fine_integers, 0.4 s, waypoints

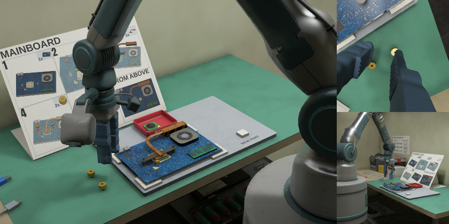R 371 372 83, -9 5 -99, -87 48 10, 31. Camera -555 439 710, 85 -20 -49, -26 -96 -5
37115,37221,8277,15655,-26611,-1421,3078

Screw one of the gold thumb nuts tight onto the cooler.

35451,39236,4611,18973,-24080,-1573,3079
